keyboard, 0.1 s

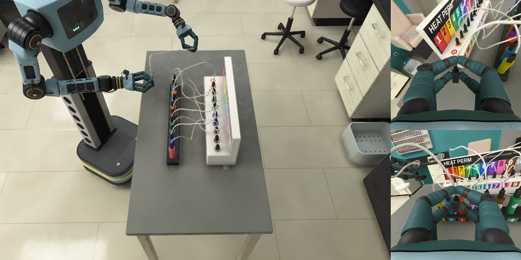R -221 1108 1082, 99 8 14, 13 15 -98, 0, tips 18 -7 128, 19 6 128, -19 12 131, -19 -12 131. L -10 1091 1311, 50 50 -71, -86 26 -43, 0, tips 18 9 128, 19 -3 127, -19 -12 130, -19 12 130. Base. Camera 1306, 0 82 58, 100 0 0

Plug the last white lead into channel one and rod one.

R> d7 f4 w1 i1 e2 l1 L> d9 f9 s10 k3 q1 l1
